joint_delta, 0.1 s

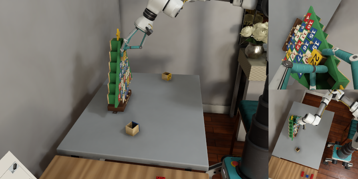R joints 99 33 -99 110 62 -80 87, 693 -71 291, 54 -3 -84, 84 -9 54, 50, tips 0 30 179, 28 14 202, -29 16 201. Torso joints 389. Camera 515 976 653, 12 -88 -47, -99 -12 -5

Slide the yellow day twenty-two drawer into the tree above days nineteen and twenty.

R500500500501500500500510t500500500i507504500m494503500
